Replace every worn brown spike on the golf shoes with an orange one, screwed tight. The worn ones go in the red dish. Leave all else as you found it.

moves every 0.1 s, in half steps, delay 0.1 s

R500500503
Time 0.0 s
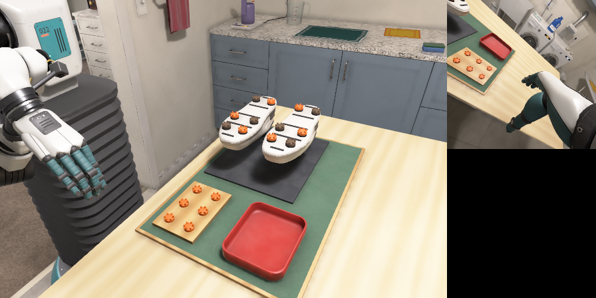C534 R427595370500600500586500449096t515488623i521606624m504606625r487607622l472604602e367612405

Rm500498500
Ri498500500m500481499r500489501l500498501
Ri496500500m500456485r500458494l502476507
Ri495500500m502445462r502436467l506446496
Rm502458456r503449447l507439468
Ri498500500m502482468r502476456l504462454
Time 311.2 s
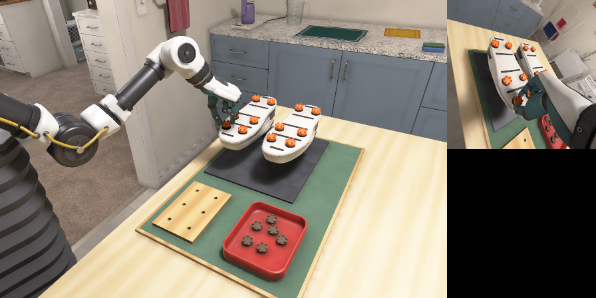C534 R498608442499600500600501498010t516529624i515563625m506545562r490542556l478541551e412589400

R499500498499616498500
R499498498499614498500
R499498498499604498500
R497496497500592500500
R497496497500558500500
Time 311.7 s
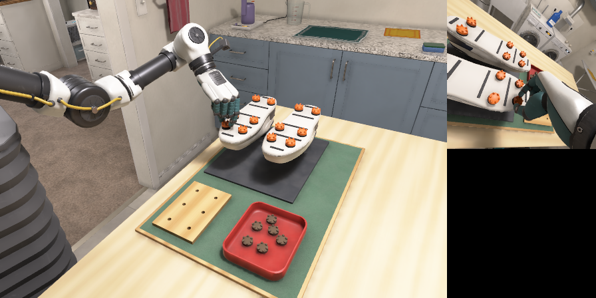C534 R498608442500600500558500419010t515529624i515563626m506545562r490542556l478541551e421572413

hold
hold
hold
R497500500500500500500
hold
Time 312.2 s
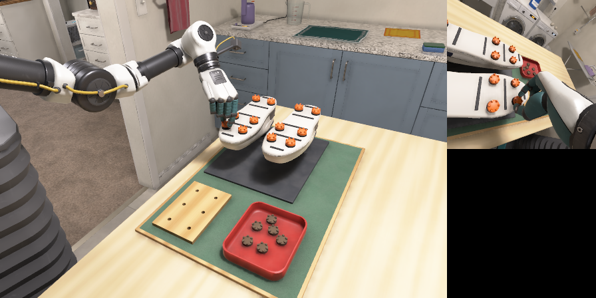C534 R498608442500600499549500413010t516529624i515563625m506545562r490542556l478541551e423568414

hold
hold
R497500500
hold
hold
hold
R497500500
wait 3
R497498500t500510497i501491497
R496496498500494500500t500504499i500496499
R496498498500466500500t500499500i500501500
R494500500502436499500t500497500i500503500
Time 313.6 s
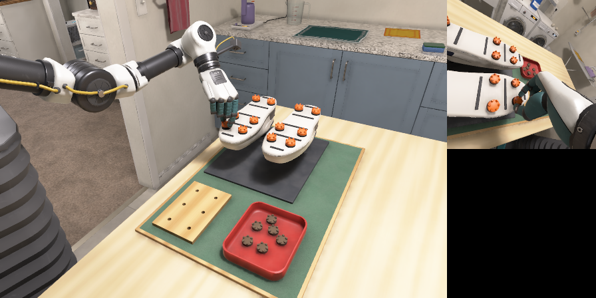C534 R498608442499600499556500417011t516528624i515564626m506545562r490542556l478541551e422571413

R494502500502410499500t500496500i500504500
R496504501500392500500
R497504500500386500500t500499500
R499504498499382498500i500502500m500499505r500498503l500499503
R499504498500384497500t499500500m500499506r500498506
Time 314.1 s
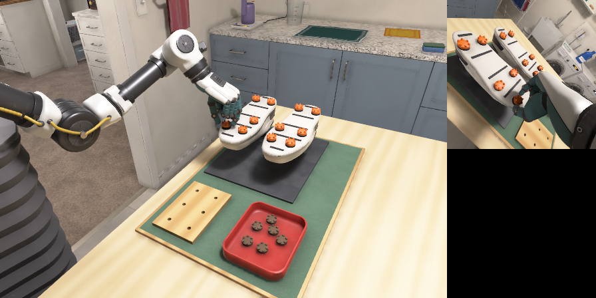C534 R497608442499600500600501492016t516525624i515568626m506545563r490542557l478541552e412589401

R499504498502384499500i500501500m500500506r500500505l501497504
R497502500500384500500m500500504r500500503l501499505
R497500500500382500500m500501504r500500502
R498500501500384500500m500500502r500500502
R498500501501384502500m500500502r500500502l500500502
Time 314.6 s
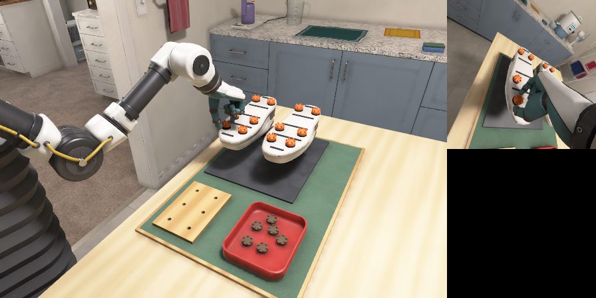C534 R497608442501600499560500580017t515525624i515569626m506545571r490541563l479539558e422592384

R498500501500382503500m500500502r500500502
R497500500500384503500r500500502
R499500498501390502500m500500502
R499500498501398502500r500500501
R497500500501412502500m500499501
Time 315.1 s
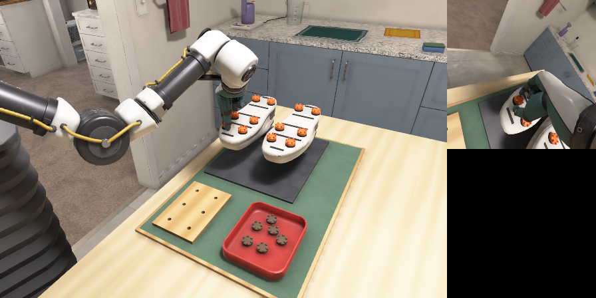C534 R498609442501600500467500595017t515525624i515569626m507544573r490541565l479539560e440576384

R497498503500430500500
R498500501500442500500
R497498500500456500500
hold
hold
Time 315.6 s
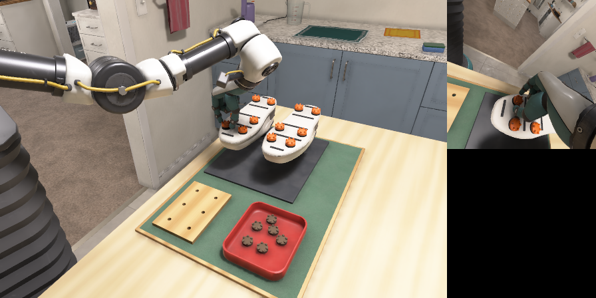C534 R498608442500600501429499571016t515525624i515569626m507543574r490541566l479539560e446559394

hold
hold
Rt500504500i500494500
hold
Rt500504500i500494500
R497502500499504498500t500504500i500499499
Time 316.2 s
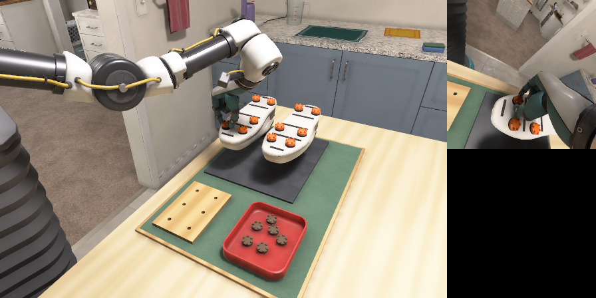C534 R497608442500600501430500571011t515528624i515565626m507543574r490541566l479539560e446559394

R497502500499522498500t500501500i500496499
R497502500500542500500t500506498i501491497m500500499r500500499l500500499
R497502500501558502500t501511497i502486496m500500497r500500497l501500497
R499502498500574500500t502513496i503485495
R497500500500588500500i502485496m500500497r500500497
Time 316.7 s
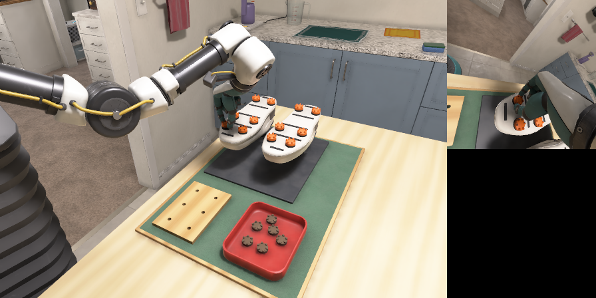C534 R498609442500600500461500592009t515530624i516563625m507544572r490541563l479539557e441574386

R497500500500602500500i502486496m500500497r500500497l501500497
R497502500500610500500m500500497
R497502500500614500500m500500497r500500497
R497502500500616500500m500500497r500500497l500500498
R497502500500616500500
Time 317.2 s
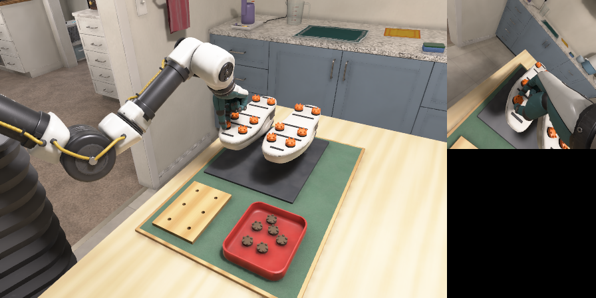C534 R498609442500600500552500585009t515530624i515563625m507544567r491540559l480539554e425591382

R497502500499616498500m500500497r499501498l500501498
R497502500497616500500
R496502501497616500500
R496502501497616500500m500501498r500501499l500501499
R496502501497616500500
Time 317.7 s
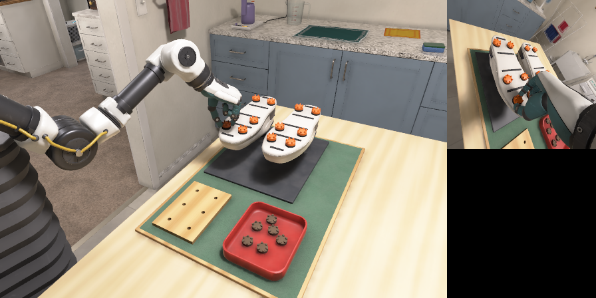C534 R498609442500600501600500502009t515530624i516563625m507544564r490541557l479540552e412591398

R497502503498616501500
R498502501498616501500r500501499l500501499
R498500501498610501500
R497500500499594498500
R497500500499564498500
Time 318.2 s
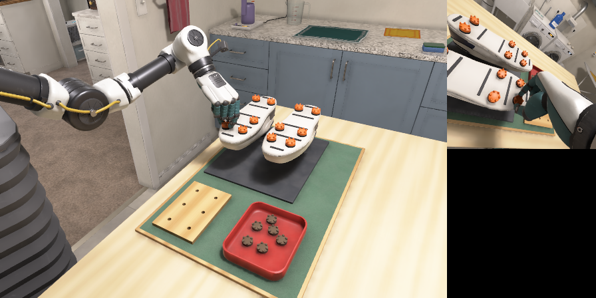C534 R498609442500600500560500420009t515530624i516563625m507545563r490542556l478542551e420573412

R497500500500530500500
hold
hold
Ri501488496
R497500500500494500500t501505499i501494499
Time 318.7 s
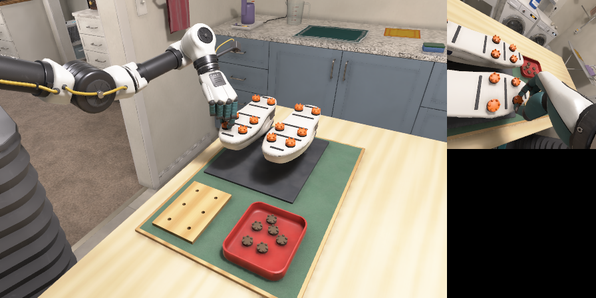C534 R498609442500600500549500413009t515529624i515563625m507545563r490542556l478542551e423569414

R497500500500468500500t500499500i500501500
R497500503500436500500t500497500i500503500
R497502500502408499500t499496500i500503500
R497502500502392499500i500502500
R497502497500384500500t500499500
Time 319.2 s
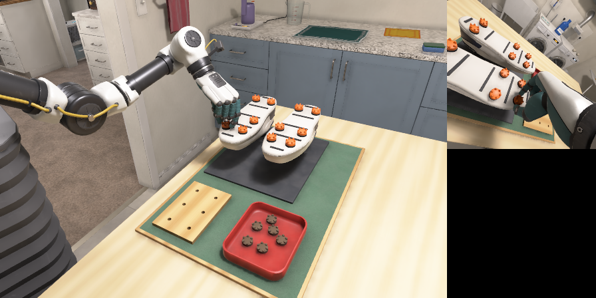C534 R497609442499600500589501454015t515525624i515567626m507545563r490542556l478542551e414584406

R499500498499384498500i500502500m500499505r500498503l500499501
R497500500499384498500m500499506r500498506l501498505
R497500500500384500500m500500506r500498506l500498504
R498500501500384500500t500499501m500500503r500500503
R500500500500382500500m499500502r500500502l501498503
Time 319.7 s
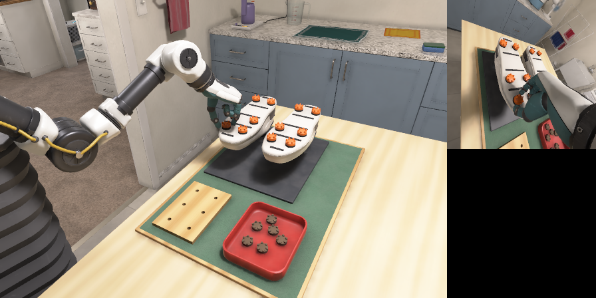C534 R497609442500600499586500551016t515525624i515569626m507544569r490540562l478540555e416593390

R498500501501384502500m499500502r500500502
R497500500501384502500m500500502
R497500500501384502500m500500502r500500502l500500501
R499500498501384502500m500500502r500500502
R500500500501392502500m500500502l500501501
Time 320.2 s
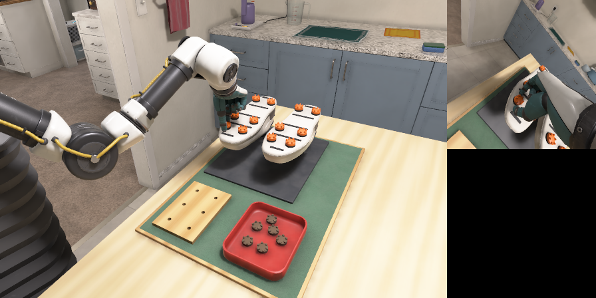C534 R497609442501600499503501600017t515524625i515569626m506543572r490540565l479538558e434584380

R498500501500398503500m500500502
R497500500500412503500m500500502l500501501
R497498500500430500500l500500501
R497500500500442500500l500500501
R497500500500456500500
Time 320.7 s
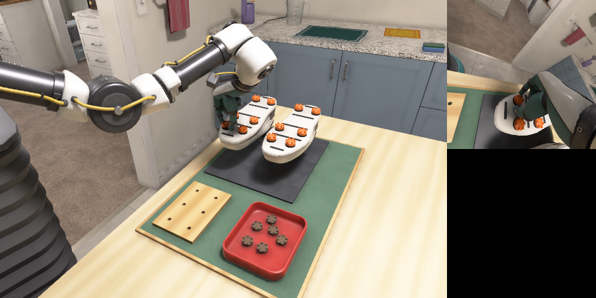C534 R498609442500600500437500578017t515524625i515569626m506543574r490540566l479539559e445564392

R496498501500476500500
R497500500
hold
hold
Rt500507500i500494500
hold
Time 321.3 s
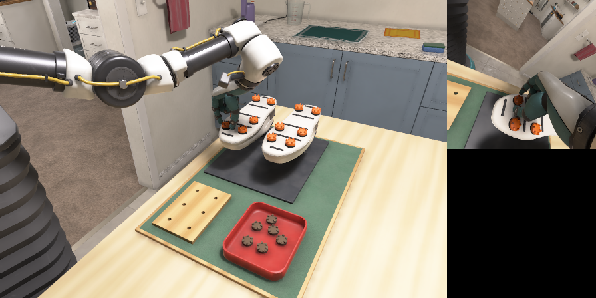C534 R498609442500600500429500571017t515525625i515569626m506543574r490540566l479539559e446557395

R497500500500502500500t500507500i500494500
R497500500500506500500t500503499i500497499
R497502500499522498500t501510497i501490497m500500499r500500499l500500499
R497502500499542498500t502518494i503482494m500500497r500500497l501500497
R496500498502558499500t503523492i504478492
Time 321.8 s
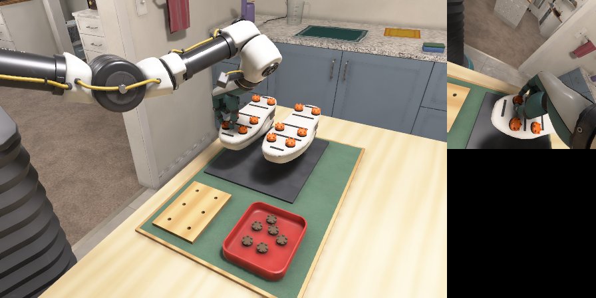C534 R498609442500600499437501577009t514530625i515564625m506543574r490540565l479539559e444565391

R497500500502574499500m500500497r500500497l501501497
R497500500500586500500i503478492m500500497r500500497l501500497
R496500501500596500500m500500497l500500498
R496500501500602500500t505521493m500500497r500500497l500500498
R496500501500606500500
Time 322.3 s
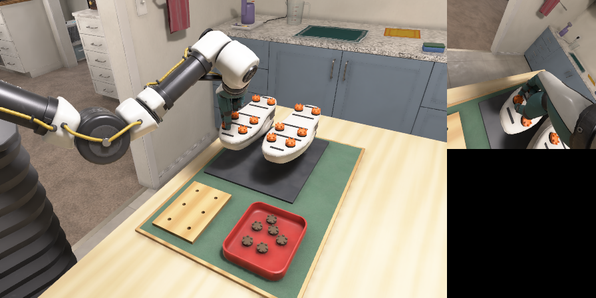C534 R498609442500600499502501600008t513531624i517564625m506544569r491540561l479539554e432586380

R496500501500606500500m500500497r500501497l500501498
R498500501500606500500
R498500501499606498500t506521493m500500497l500501498
R498500501499606498500m500500497r499501499l500501499
R497500503499606498500
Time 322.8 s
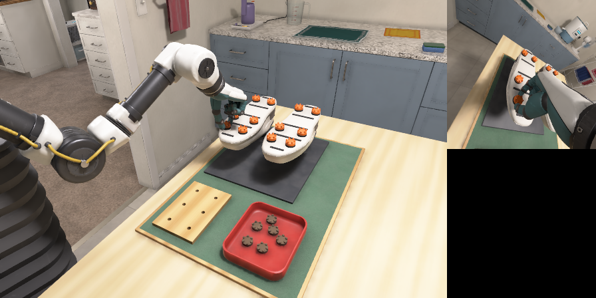C534 R498609442500600500581500559008t514531624i517563625m507544565r491541557l479540552e416593389

R497500503497606500500
R497500503497608500500t504522492i502479492m500501499r500501499l500501499
R497500503497606500500
R497500503497604500500
R498500501500590500500
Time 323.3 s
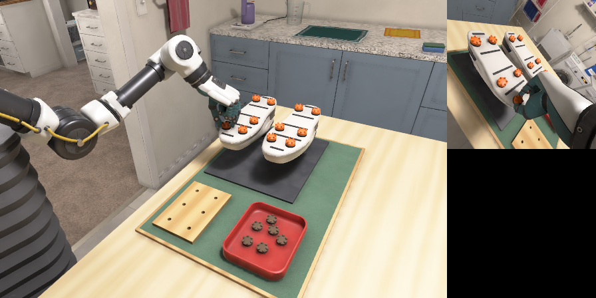C534 R497609442500600500596500471008t515531624i515563625m507544563r490542556l478542551e413585405

R498500501500578500500
R499498498500566500500
R497498500500558500500t508522493r500501500
R496500498500550500500
R496498498500542500500
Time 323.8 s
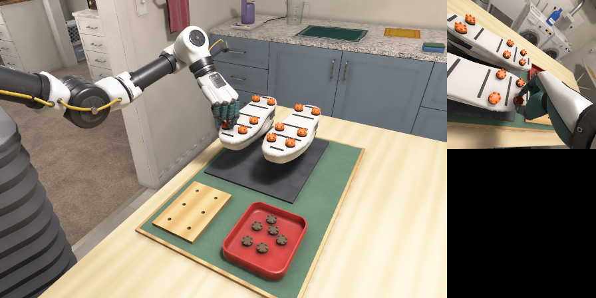C534 R498609442500600500561500421008t511531624i515563625m507545562r490543556l478542551e421573412

R496498498500526500500t511522492i503480493
hold
Rt514523492i503481493
hold
hold
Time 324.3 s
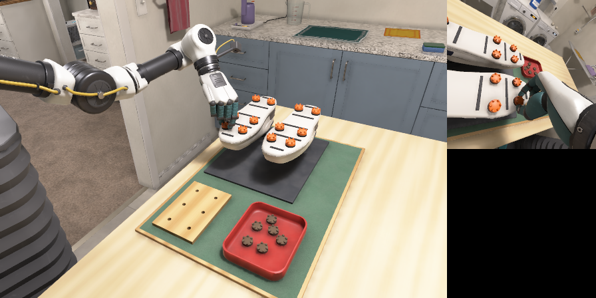C534 R498609442500600500549500413008t509530624i516562625m507545562r490543556l478542551e423569414

R497500500500500500500t515523492
hold
Rt516523492i502482493
hold
R497500500500500500500
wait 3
Rt512517495i501488496
R494498500t504505499i501496499
Rt500499500i500501500
R494498500t500497500i500503500
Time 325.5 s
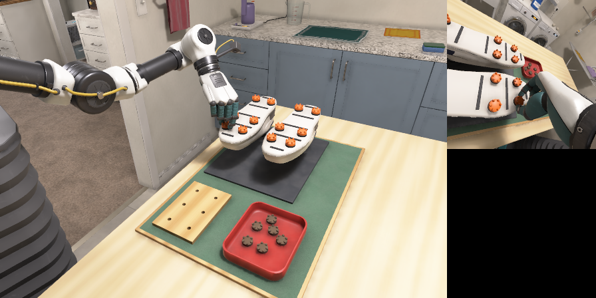C534 R498609442500600500550500413009t509529624i516563625m507545562r490543556l478542551e423569414

R494496500t501494500i499505500m500500501
R496494501t504485500i499515500m500499505r500498504l500499501
R497488500500492500500t505488500i500515500m500499506r500499504l501498505
R498482501500480500500t504493500i500509500m500500507r500498507l500498504
R497476500500470500500t503499500i500501500m500500506l501498504
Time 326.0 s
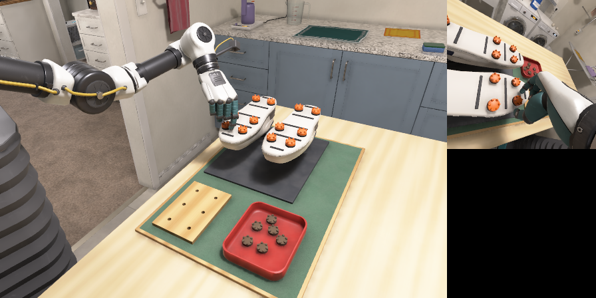C534 R498607442500600500553500415030t513516624i515578625m507543568r490541560l479540553e422571413

R497470500500466500500m500500505r500499505l500499505
R495464497500462500500r500500502
R492462497500462500500m500500502r500500502
R488464492500464500500
R484462490500464500500
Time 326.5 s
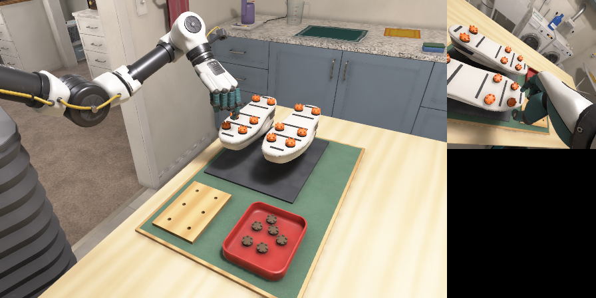C534 R497599441500600500576500435030t515516624i515577625m507544574r490540565l478539559e417577410

R480466486499462498500
R477466486499462498500
R477470486500464500500
R477470486500464500500
R476470484498462501500
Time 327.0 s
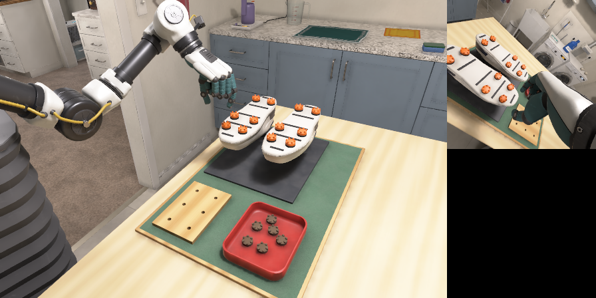C534 R492590438500600500593500463030t515516624i515577625m507544574r490540566l478539559e412584407

R476470484500462500500
R477472486500464500500
R480476489500464500500
R482480489498468501500
R485484492498474501500
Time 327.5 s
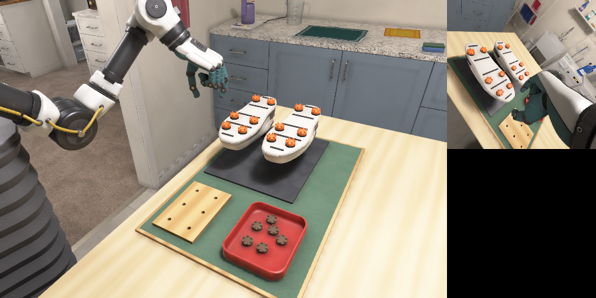C534 R487583434500600500600500495030t515516624i515577625m507544574r490540566l478539559e411587404

R490488495500484500500
R493494498
R496498498
hold
hold
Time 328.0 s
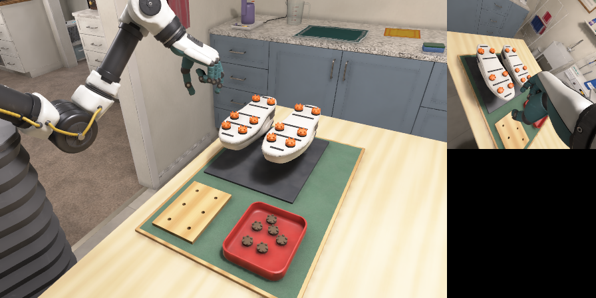C534 R485581433500600500600500504030t515516624i515577625m507544574r490540566l478539559e411587404

hold
hold
hold
hold
hold
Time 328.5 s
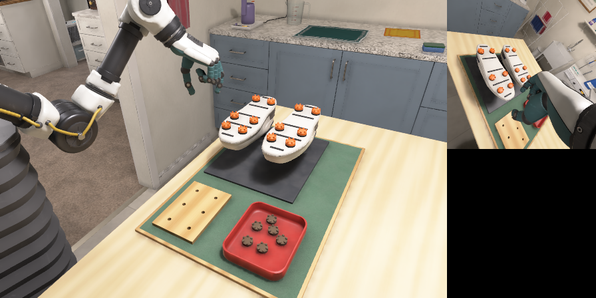C534 R485580433500600500600500504030t515516624i515577625m507544574r490540566l478539559e411587404

hold
hold
hold
hold
hold
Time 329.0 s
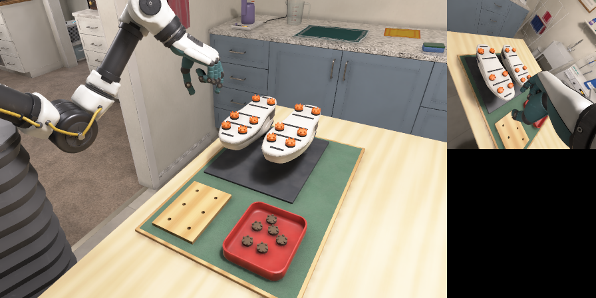C534 R485580433500600500600500504030t515516624i515577625m507544574r490540566l478539559e411587404

done
